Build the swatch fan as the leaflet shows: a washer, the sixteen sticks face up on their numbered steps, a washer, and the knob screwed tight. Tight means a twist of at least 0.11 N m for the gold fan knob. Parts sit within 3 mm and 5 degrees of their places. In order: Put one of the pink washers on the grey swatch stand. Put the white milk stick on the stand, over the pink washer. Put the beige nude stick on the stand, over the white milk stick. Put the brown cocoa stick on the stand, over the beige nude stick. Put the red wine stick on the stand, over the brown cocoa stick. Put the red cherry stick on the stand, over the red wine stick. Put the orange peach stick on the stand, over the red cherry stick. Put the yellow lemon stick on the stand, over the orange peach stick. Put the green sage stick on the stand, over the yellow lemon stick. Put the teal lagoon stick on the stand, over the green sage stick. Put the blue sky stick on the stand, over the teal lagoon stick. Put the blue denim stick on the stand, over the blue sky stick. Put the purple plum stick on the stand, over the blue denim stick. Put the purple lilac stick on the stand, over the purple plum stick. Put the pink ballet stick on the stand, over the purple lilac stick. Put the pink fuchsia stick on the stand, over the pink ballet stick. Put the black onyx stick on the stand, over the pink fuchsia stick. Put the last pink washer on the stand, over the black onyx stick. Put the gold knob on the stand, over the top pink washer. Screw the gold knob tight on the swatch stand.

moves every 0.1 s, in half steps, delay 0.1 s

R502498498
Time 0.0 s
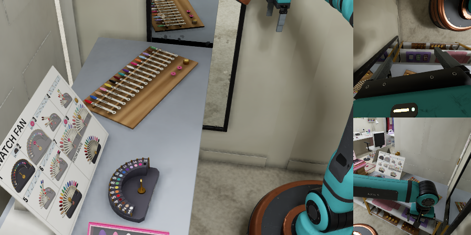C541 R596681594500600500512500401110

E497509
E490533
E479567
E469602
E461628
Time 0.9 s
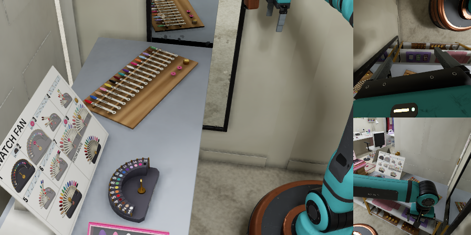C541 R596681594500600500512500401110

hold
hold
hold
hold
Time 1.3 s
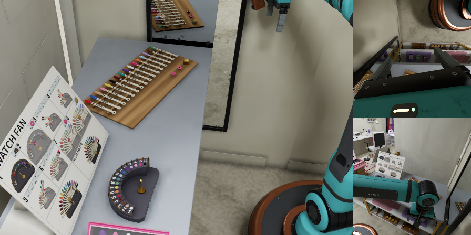C541 R596681594500600500512500401110

hold
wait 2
R486502496500500500460
R468508496500500500460
R430518494500502500460
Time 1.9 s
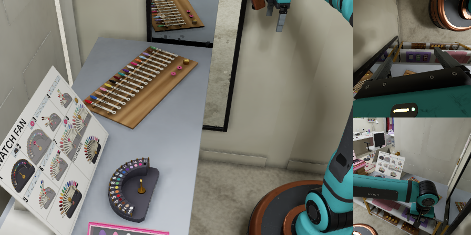C541 R596681594500600500512500401110

R400526494500506500460
R370534491500510502460
R356540488500512502479
R350542488500516502500
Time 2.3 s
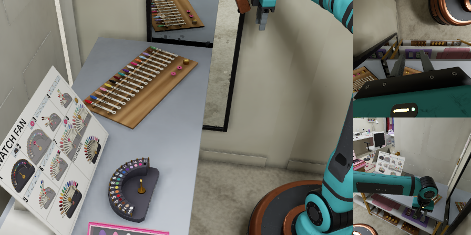C541 R581685594501600500509500400030

R346542489500518502500
R346544488500520502500
R346544489502520502500
R348546489502520502500
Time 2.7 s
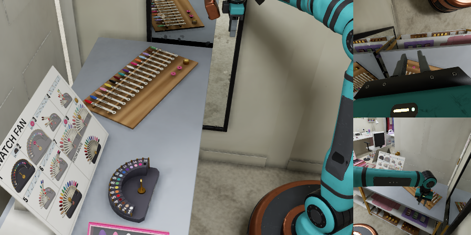C541 R555693592501600499499499400028

R350550489500520502500
R353558490500518502500
R356564489500518502500
R366578488500516502500
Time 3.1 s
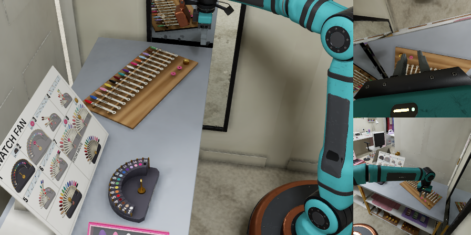C541 R529701590501600500488500401028

R379588489500514502500
R412600493500510502500
R446600496
R477584499500504502500
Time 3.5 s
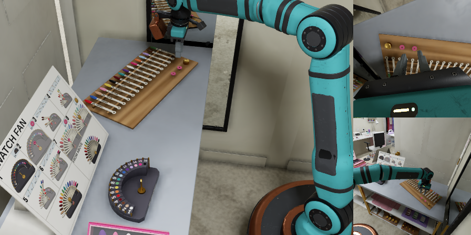C541 R508716589501600500480500402028

R493558497
R500530498
hold
hold
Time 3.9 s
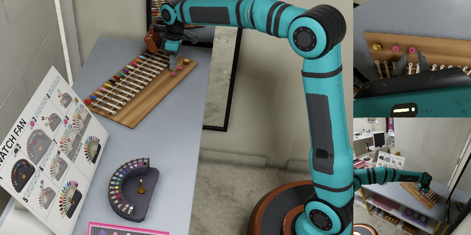C541 R505728589500600500478500402028

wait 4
R503494497
hold
hold
hold
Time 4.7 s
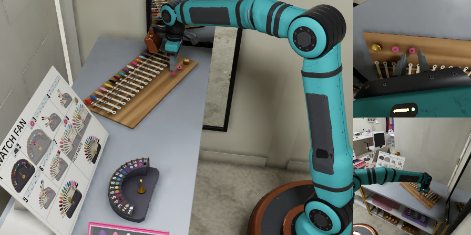C541 R505728589500600500478500402028

hold
R502508500
R502518500
R500534500
R500542498
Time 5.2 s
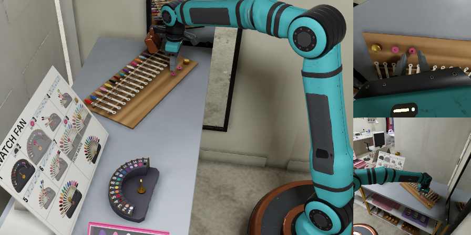C541 R505730589500600500478500402028

R502538498
R502526498
hold
R502502500500500500483
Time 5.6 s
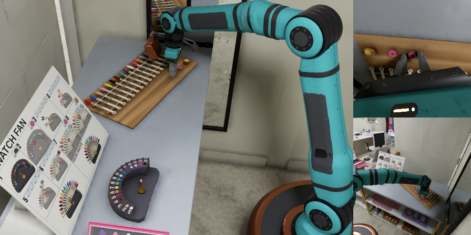C541 R505736589500600500478500402028

hold
hold
hold
R502494498
R502482498500500500492
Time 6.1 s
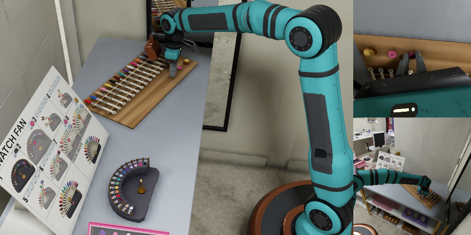C541 R505737589500600500478500402018

R501466496
R502436491
R499412480
R495410450
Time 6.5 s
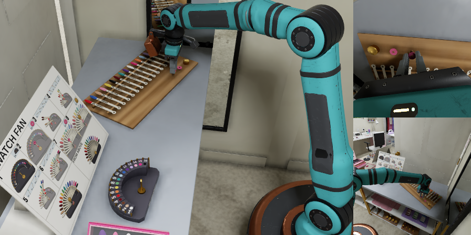C541 R505731588500600500478500402018

R490426418
R485454387
R480476365
R479490353
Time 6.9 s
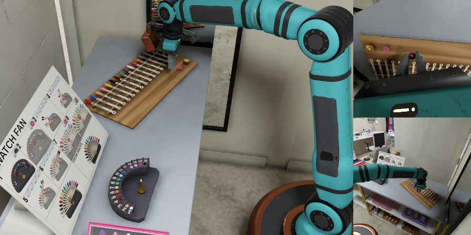C541 R503719574500600500478501402018

R478496349
R480498349
R480498349
R478498349
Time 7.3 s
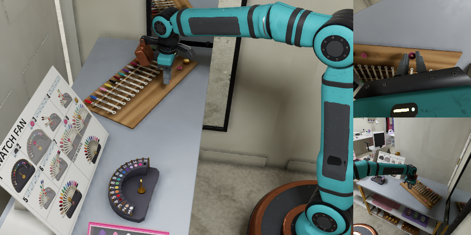C541 R498719546501600501478501402018

R478498349
R478496349
R478498349
R480496349
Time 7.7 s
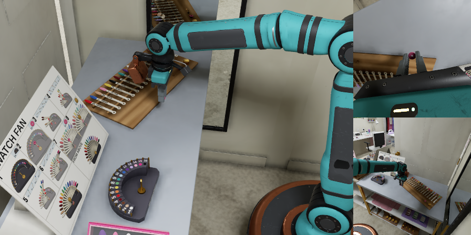C541 R495719524500600501478501402018

R478498349
R478498349
R478498349
R478498349
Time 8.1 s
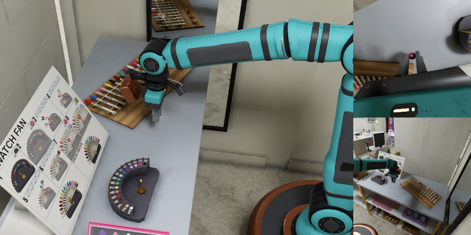C541 R491719499500600501478501402018

R478498349
R478498349
R478498347
R478498349
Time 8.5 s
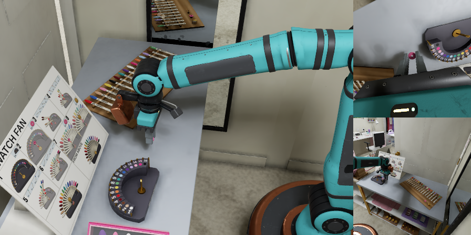C541 R487719474500600501478501402018

R479498353
R481500369
R484502391
R488506421
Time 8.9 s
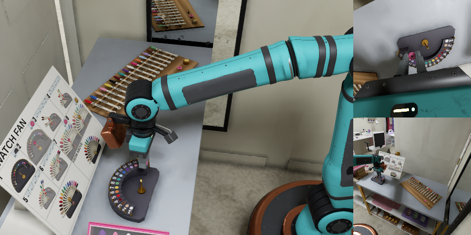C541 R484719450500600501478501402018

R492510446
R495512470
R499512486
hold
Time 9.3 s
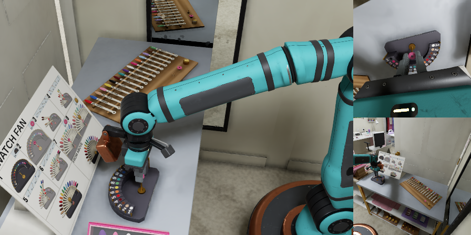C541 R482721441500600500478500402018

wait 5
R500498502
hold
hold
hold
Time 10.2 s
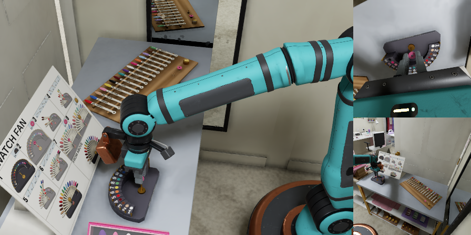C541 R482722441500600500478500402018

R504500501
R505502503
R505506503
R504510501
R502514500
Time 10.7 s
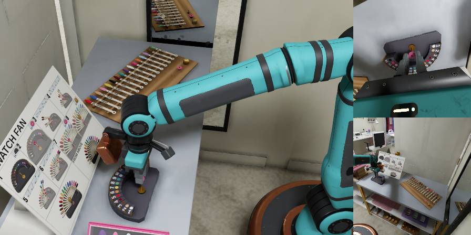C541 R482723441500600500478500402018

R502518500
hold
hold
R502500500
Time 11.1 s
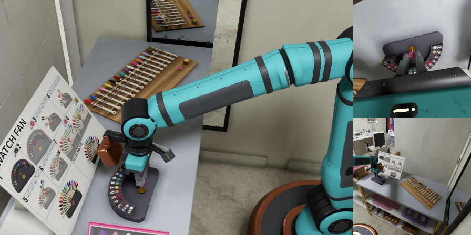C541 R482726441500600500478500402018

hold
hold
R502504500
R502514500
R502528500
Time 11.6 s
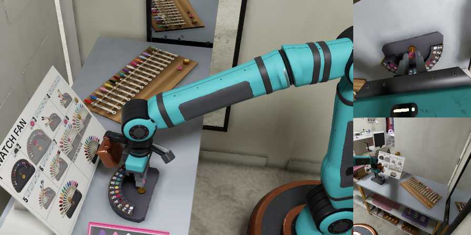C541 R482727441500600500478500402018

R502540500
R502542500
R502536500
R502520500
